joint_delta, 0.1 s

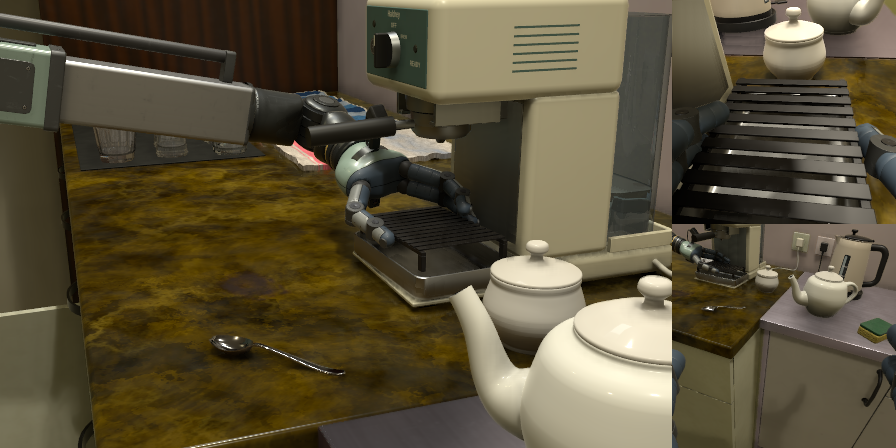R joints 16 88 116 80 -91 -13, 627 -88 192, 26 95 -18, 96 -22 18, 126, tips 0 -75 146, 12 74 147, -12 74 147. L joints 60 78 197 74 -78 -15, 566 616 61, 89 -33 -30, -38 -92 -11, 86, tips 0 54 146, 12 -43 147, -12 -57 146. Torso joints 668. Camera 1025 -84 314, -61 73 -29, 77 64 -1

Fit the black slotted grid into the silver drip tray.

L500493503502502493486t500494500i500499500m500509501
